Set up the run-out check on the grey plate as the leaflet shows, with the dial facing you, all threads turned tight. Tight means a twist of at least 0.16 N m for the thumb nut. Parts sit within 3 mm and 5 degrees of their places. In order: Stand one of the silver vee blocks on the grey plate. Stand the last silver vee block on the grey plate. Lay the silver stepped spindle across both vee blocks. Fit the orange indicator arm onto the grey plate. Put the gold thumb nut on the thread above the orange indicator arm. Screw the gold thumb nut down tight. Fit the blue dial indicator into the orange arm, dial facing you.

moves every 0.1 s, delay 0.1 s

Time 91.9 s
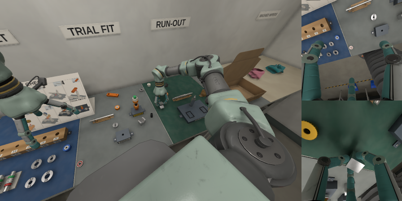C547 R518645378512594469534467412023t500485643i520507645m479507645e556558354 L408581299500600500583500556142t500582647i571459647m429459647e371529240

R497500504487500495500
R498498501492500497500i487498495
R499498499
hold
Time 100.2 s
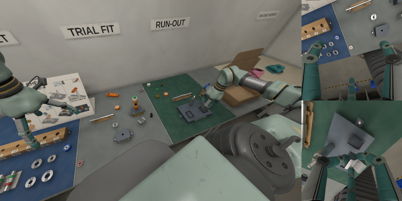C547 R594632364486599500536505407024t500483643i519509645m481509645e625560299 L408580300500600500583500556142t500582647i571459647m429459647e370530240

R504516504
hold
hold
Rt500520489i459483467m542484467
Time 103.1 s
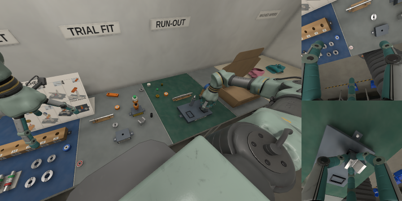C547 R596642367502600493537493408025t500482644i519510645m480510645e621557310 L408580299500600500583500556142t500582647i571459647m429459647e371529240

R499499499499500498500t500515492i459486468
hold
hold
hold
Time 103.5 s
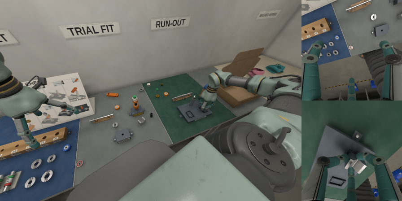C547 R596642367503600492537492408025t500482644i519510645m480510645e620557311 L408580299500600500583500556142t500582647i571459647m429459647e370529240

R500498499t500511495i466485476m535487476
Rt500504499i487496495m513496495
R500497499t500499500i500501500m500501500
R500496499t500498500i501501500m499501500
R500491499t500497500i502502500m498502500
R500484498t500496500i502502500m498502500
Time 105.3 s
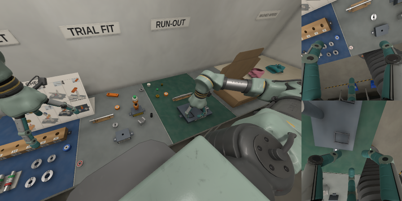C547 R557627340503600496495496400057t500463646i532518647m468518647e617556316 L408580300500600500583500556142t500582647i571459647m429459647e370529240

R425498483501523501500
R424499486501523501500
R423499491501523501500
R423499495502522501500
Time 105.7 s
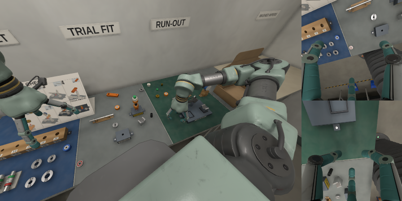C547 R532627335502600497468498405057t500463646i532518647m468519647e594549339 L408580299500600500583500556142t500582647i571459647m429459647e371529240

R423499502502522501500
R424499507502522501500
R425499512501521501500
R430501514501519501500
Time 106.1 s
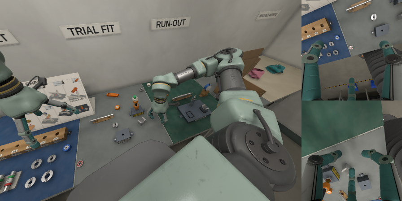C547 R505628337502600499445500417057t500463646i532518647m468519647e567549352 L408580299500600500583500556142t500582647i571459647m429459647e371529240

R444511512501515501500
R461522508501511501500
R480525504
R493521501
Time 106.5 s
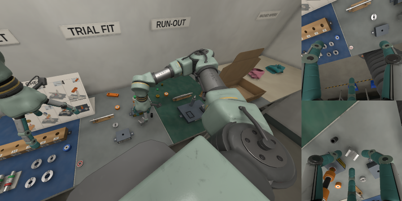C547 R487632341501600500431500428057t500463646i532518647m468519647e551554355 L408581299500600500583500556142t500582647i571459647m429459647e371529240

R500512500
R501505499501500501500
hold
hold
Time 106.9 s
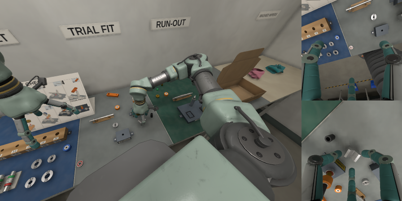C547 R485637341500600500430500428057t500463646i532518647m468519647e551556355 L408580299500600500583500556142t500582647i571459647m429459647e371529240

hold
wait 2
R502499499
hold
hold
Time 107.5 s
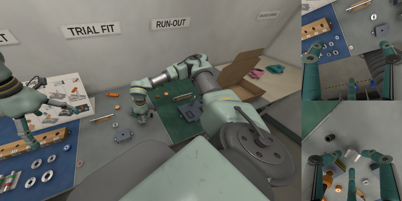C547 R486637341500600500430500428057t500463646i532518647m468519647e551556355 L408580299500600500583500556142t500582647i571459647m429459647e371529240

hold
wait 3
R500505500t500501500i498499500m502499500
R500512501t500509498i487493496m513492496
R500519500t500503500i497499500m503498500
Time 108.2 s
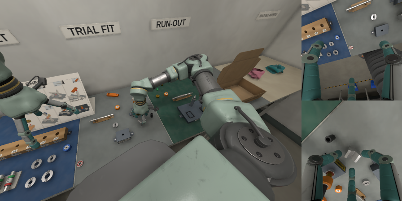C547 R486639341500600500430500428051t500466646i529516646m471517646e551558355 L408580299500600500583500556142t500582647i571459647m429459647e371529240

R500522500t500509498i489494497m511493497
R500522499t500518494i478488490m521488490
R500518499t500499501i503502501m497502501
R500511499m492506503
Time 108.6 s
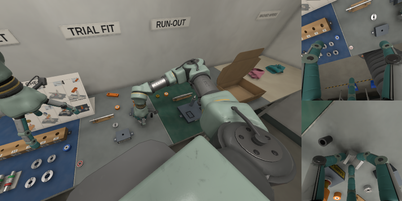C547 R486646342500600500430500428027t500477643i520508643m481508643e550562354 L408580299500600500583500556142t500582647i571459647m429459647e371529240

Rt500489504i510510505m489510505
R500502499t500495501i506505502m494506502
Rt500499500i501501500m499501500
hold
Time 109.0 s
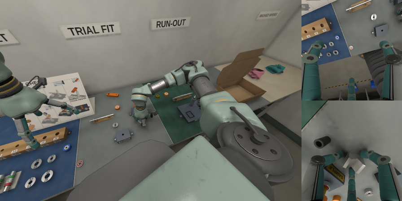C547 R486648341500600500430500428051t500467647i529517647m471517647e550564354 L408581299500600500583500556142t500582647i571459647m429459647e371529240

Rt500505500i495497500m504497500
Rt500512500i490494500m510494500
Ri490494500m510494500
Rt500508497i489494496m511493496
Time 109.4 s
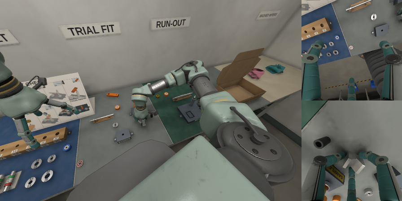C547 R486648341500600500430500428033t500477647i521512647m478513647e550564354 L408580299500600500583500556142t500582647i571459647m429459647e371529240

Rt500518491i477487486m524486486
Rt500521489i473484482m528484482
R500497499t500521489i473485482m528485482e497495501
R500492499t500521489i471485481m530485481e498493501
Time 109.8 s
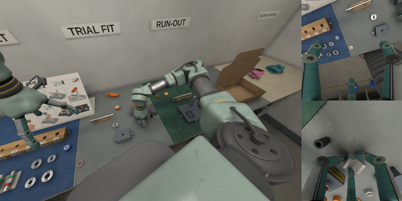C547 R486648341500600500430500428027t500480645i520510645m480510646e550563354 L408580299500600500583500556142t500582647i571459647m429459647e371529240

R501484499t500522488i470485480m531485480
R505472500500498500500i469485479m532485479
R514464502500495501500t500522488i468485479m532484478
R533465505500487502500t500524485i465483474m535482474
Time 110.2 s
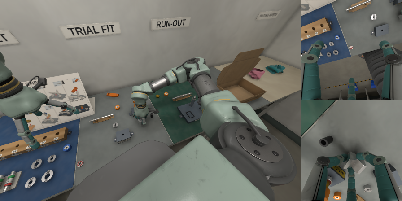C547 R487641342500600500432500427026t500481645i520510645m480511646e552558354 L408581299500600500583500556142t500582647i571459647m429459647e371529240

R553474508500480502500t500527483i462481470m538480470
R568484510500474503500t500526484i462481471
R574489511501471503500i462481470
R575491511501471503500e578490466 Le501500502
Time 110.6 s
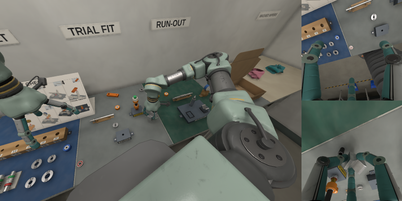C547 R508634345496600500454498411025t500482644i519510645m480510645e576553348 L408581299500600500583500556142t500582647i571459647m429459647e371529240

R574491511502470503500e574494459
R574491510502470503500e572499452
R573491511502470503500t500525485i462482471m539482470
R574491511502471503500
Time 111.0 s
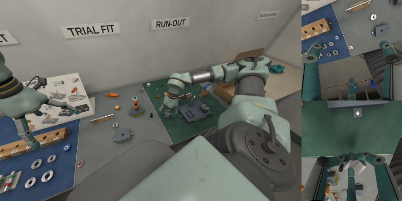C547 R533632350492600500488499401025t500482644i519510645m480510645e603552332 L408581299500600500583500556142t500582647i571459647m429459647e371529240

R574492511503471503500
R573492511504470503500e545517441
R570494510504471502500e535516448
R556505508503477502500e522513463
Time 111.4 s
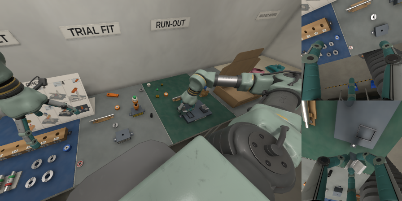C547 R558630354488599501522503403025t500482644i519510645m480510645e620557311 L408581299500600500583500556142t500582647i571459647m429459647e370529240

R539517505502484501500e510507481
R520522502501491500500
R508519500
R501510499t500524486m539483470
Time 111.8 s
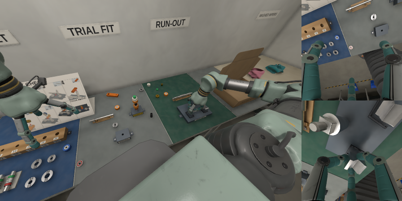C547 R568637356487599500536505407025t500482644i519510645m480511645e622558306 L408580299500600500583500556142t500582647i571459647m429459647e370529240

hold
hold
Rt500523486i461483470
hold
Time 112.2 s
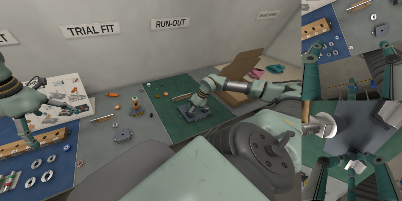C547 R569638356487599500536505407025t500483644i519510645m480511645e622558306 L408580299500600500583500556142t500582647i571459647m429459647e370529240

hold
hold
R499497499t500523487m540482469
R498497499
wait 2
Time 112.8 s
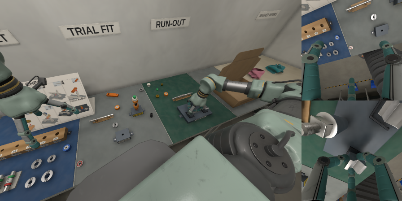C547 R568638356487599500536505407025t500483644i519510645m480511645e622558307 L408580299500600500583500556142t500582647i571459647m429459647e370529240

hold
Rt500522487m540483469
hold
Rt500521488
hold
Ri460483469
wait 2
R500502500499500499500
R501505500498500499500
R500506500
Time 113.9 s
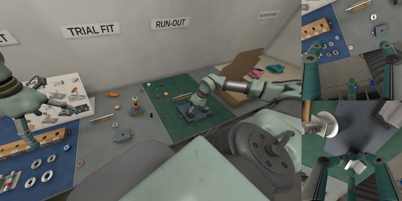C547 R568639356487599500536504407025t500482644i519510645m480511645e622558308 L408580299500600500583500556142t500582647i571459647m429459647e370529240

R500504499
R501501498t500520489i460483468m541483468
R503499498500500499500
R501499498499500494500
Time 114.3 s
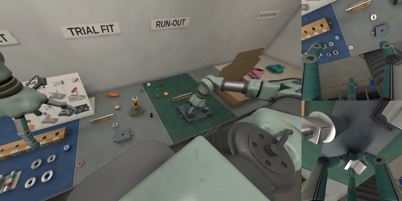C547 R569641356488599498536503407025t500482644i519510645m480511645e621558308 L408580299500600500583500556142t500582647i571459647m429459647e370529240

R499500499497500489500
R497502500497500487500i460483468m540484469
R497504500497500490500
R498503500499500494500
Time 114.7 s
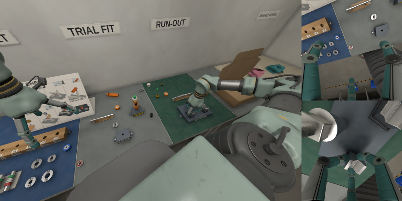C547 R569642356499600495536496407025t500482644i519511645m480511645e617556316 L408580299500600500583500556142t500582647i571459647m429459647e371529240

R499500499t500519490m541484468
hold
hold
Ri460484469m540484469
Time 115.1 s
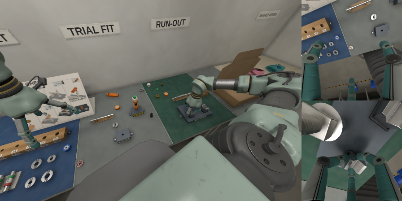C547 R568643356502600495536494407025t500482644i519510645m480511645e616556317 L408580299500600500583500556142t500582647i571459647m429459647e371529240

R500499499t500515493i468487479m531485479
R500498499t500505498i488495495m513495495
Rt500499500i501500500m500501500
R500497499t500498500i502501500m499501500
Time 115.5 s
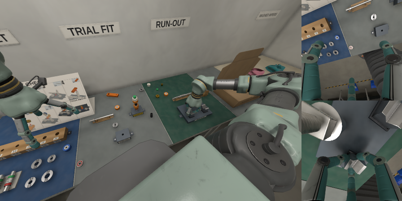C547 R568643356502600495536494407028t500481645i520511646m479511646e616556317 L408580299500600500583500556142t500582647i571459647m429459647e371529240

R500496499t500497500i502501500m498502500
R500492499t500496500i502502500m498502500
R500485499t500490501i507505500m493505500
R499474500t500490501m493505500
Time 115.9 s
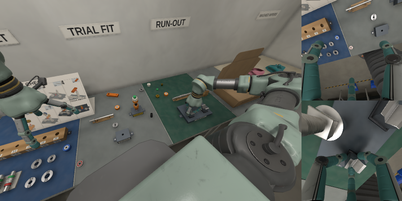C547 R568641356502600495536494407037t500476645i524513646m475514646e617556316 L408580299500600500583500556142t500582647i571459647m429459647e371529240

R495464503t500491501m495503500
R485459514t500495501i503502501
R475461528501500500500
R468467543502500501500
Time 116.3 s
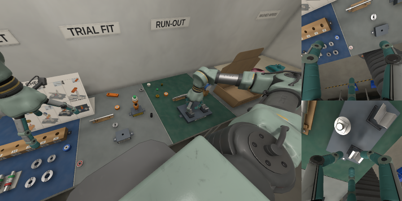C547 R564629361502600495536495407051t500467646i529517646m470517646e615554319 L408580299500600500583500556142t500582647i571459647m429459647e370529240

R469475554502501501500
R482484561502501501500
R499493565503501501500
R518503562503501501500
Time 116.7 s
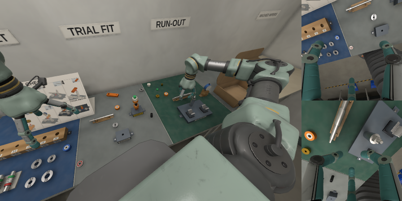C547 R557623381501600497535497406052t500466646i530517647m470517646e604550331 L408581299500600500583500556142t500582647i571459647m429459647e371529240

R530512555503501501500
R529522539
R521529524
R510528511
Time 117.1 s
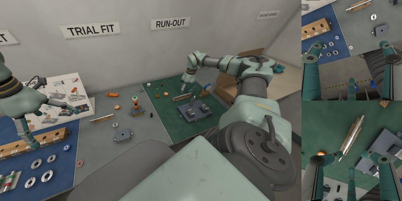C547 R566629397500600499534499406052t500466646i530517647m470517646e597552336 L408580299500600500583500556142t500582647i571459647m429459647e370529240

R504521503
R501511499
hold
R500499499501500500500
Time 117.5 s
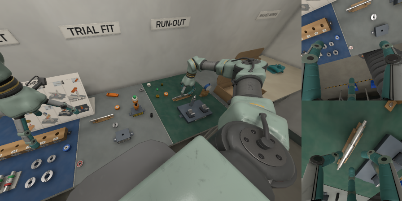C547 R567635398500600499534499406052t500466646i530517647m470517646e596554337 L408580299500600500583500556142t500582647i571459647m429459647e371529240

R500498499
hold
hold
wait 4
R500504500
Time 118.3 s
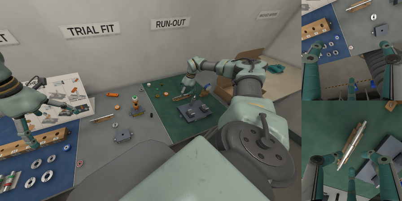C547 R567635398500600500534500406052t500466646i530517647m470517646e596554337 L408580299500600500583500556142t500582647i571459647m429459647e371529240

R499511501500499500500
R499519502e488505508
R499524502500498500500
R500522501
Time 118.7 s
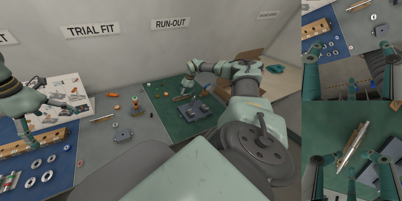C547 R567641399500600500535500406052t500466646i530517647m470517646e593556339 L408580299500600500583500556142t500582647i571459647m429459647e371529240

R500518500
R500510499501500500500
hold
hold
